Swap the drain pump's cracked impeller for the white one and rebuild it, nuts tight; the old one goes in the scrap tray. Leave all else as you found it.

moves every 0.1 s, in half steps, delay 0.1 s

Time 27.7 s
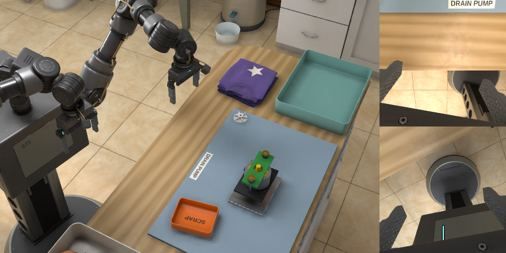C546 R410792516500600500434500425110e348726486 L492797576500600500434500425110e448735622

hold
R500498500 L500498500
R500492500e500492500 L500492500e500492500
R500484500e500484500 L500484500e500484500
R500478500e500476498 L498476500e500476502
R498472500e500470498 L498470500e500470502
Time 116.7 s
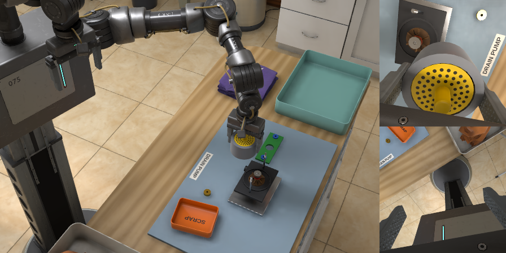C546 R427705489500600500427500431110e363638465 L539809525501600500412501547088e520717579

L430568553e496544554
L449578539e497548530
L471584521
L483592512
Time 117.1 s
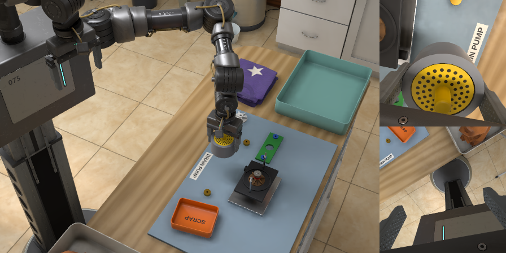C546 R427704490500600500427500431110e363637464 L525823537501600500412500547088e519725590

L493592504
L498590501
L500578500
L500562500
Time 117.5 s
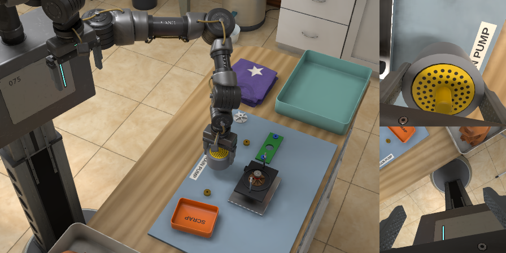C546 R428705489500600500427500431110e363638465 L523843538500600500412500547088e519736586

L500540500e500518485
L500522500
L500508500
hold
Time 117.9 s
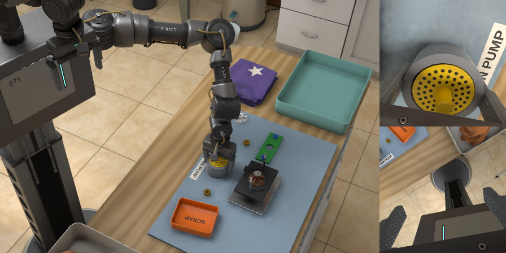C546 R427705489500600500427500431110e363638465 L523853538500600500412500548088e519741583

hold
hold
L500500500
hold
hold
hold
L500498500500500500500
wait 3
L500500500500500500518
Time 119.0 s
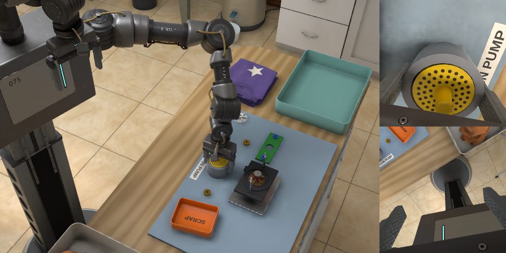C546 R427705489500600500427500431110e363638465 L523853538500600500412500548088e519741583

hold
hold
hold
L498498501500502500500
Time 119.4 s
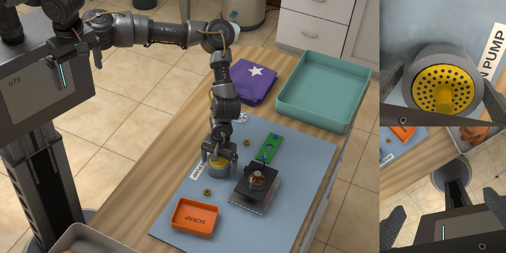C546 R427705489500600500427500431110e363638465 L523853538500600500412500548106e519741583

L498492501500508500500
L498482501500518500500
L500464500500536500500
L498444501500554500500
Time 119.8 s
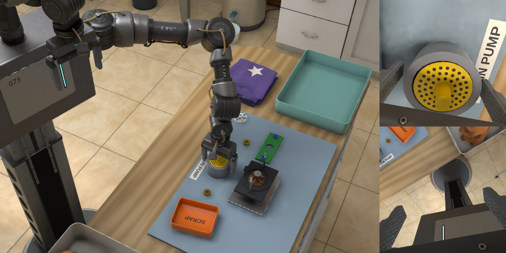C546 R427705489500600500427500431110e363638465 L522850538500600500417500556106e519740584

L500422500500572500500
L499408498500588500500
L503404497500598500500e501436516
L508406491500606500460
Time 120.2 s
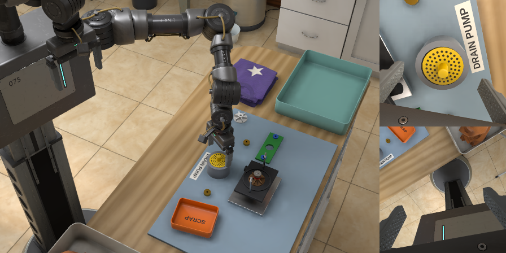C546 R427705489500600500427500431110e363638465 L523834538500600500458500591106e519731588

L520420483500606500460
L532440474502606499460
L545460463502608499460
L555474456502608501460
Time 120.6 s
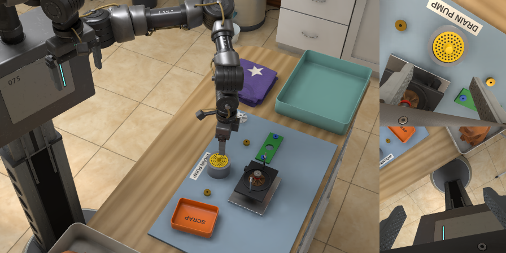C546 R427705490500600500427500431110e363638464 L527818534501600500533500594073e519720588

L561480452501606502500
L561482452500606500500
L561480452499608498500
L559480453499608498500e500498437
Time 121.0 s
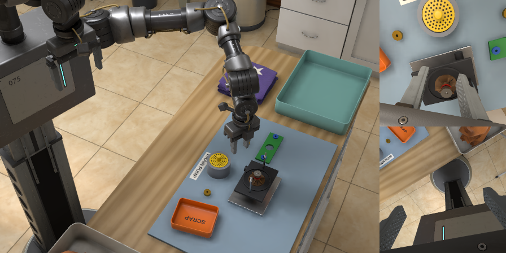C546 R427705489500600500427500431110e363638464 L540814525500600500589500545040e520717577

L557482455500606500500e498504440
L552492459500600500500e497512436
L542512466500592500500e497516442
Re500502500 L527540479500580500500e498532459
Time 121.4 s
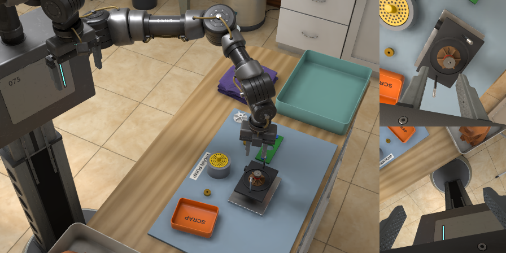C546 R427705490500600500427500431110e363638465 L551811515500600500596500473040e520717563

L514558490499564498500
L505562496499548498500
L501548502499530498500
L499534503500514500500
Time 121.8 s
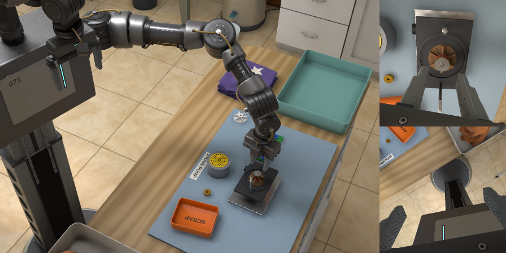C546 R427705489500600500427500431110e363638465 L554823513500600500577500436040e520723556

L500516500
hold
hold
hold
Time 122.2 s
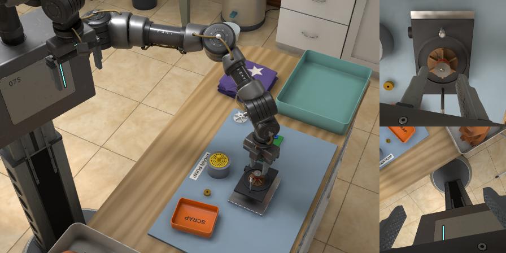C546 R427705489500600500427500431110e363638465 L554826513500600500575500434040e519726555

L498500501
L498508501
L499516498
L499528498
L499536498
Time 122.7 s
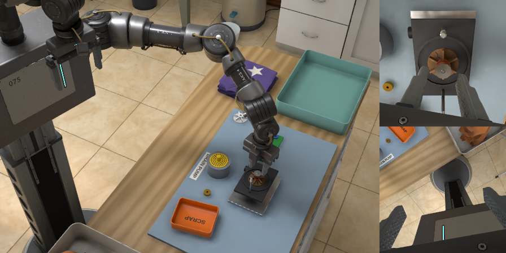C546 R427705490500600500427500431110e363638465 L554828513500600500575500434040e519727555

L500532500
L500520500
L499510503
hold
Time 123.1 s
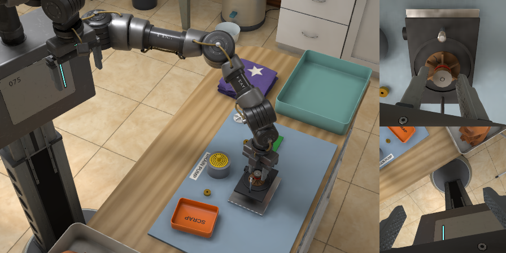C546 R427705489500600500427500431110e363638465 L554834513500600500575500434040e519731553

hold
L500500500500502500460
hold
hold
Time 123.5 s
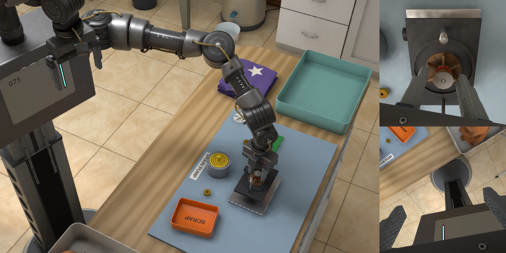C546 R427705489500600500427500431110e363638465 L554834513500600500575500433040e519732553

hold
hold
hold
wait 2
L500498500500452500500
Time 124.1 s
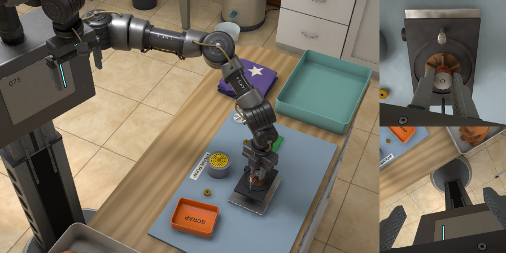C546 R427705489500600500427500431110e363638465 L554834513500600500574500433024e519732553

L500498500500406500500
L500498500500382500500
L500498500500384500500
L500498500499382498500
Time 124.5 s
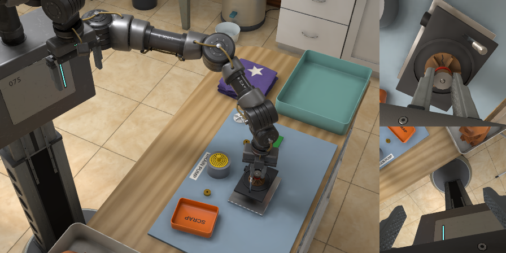C546 R427705489500600500427500431110e363638465 L554834513500600500600500490024e519735554

L500498500499382498500
L500498500500382500500
L500498500500382500500
L500498500500382500500
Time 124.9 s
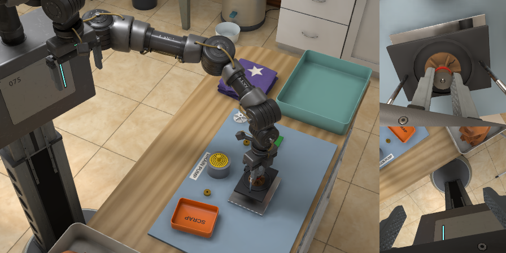C546 R427705489500600500427500431110e363638465 L554834513500600500573500568024e519739556

L500498500499382498500
L500498500499382498500
L500498500500382500500
L500498500500384500500
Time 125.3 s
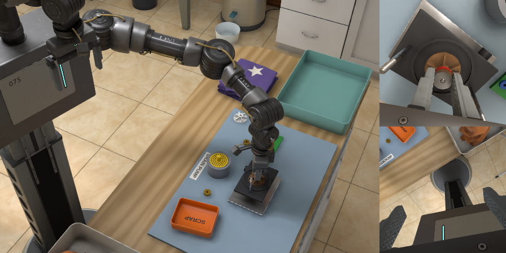C546 R427705489500600500427500431110e363638465 L554834513500600500498500600024e518743557

L500498500500382500500
L500498500500384500500
L500498500500384500500e499498503
L500498500499382498500
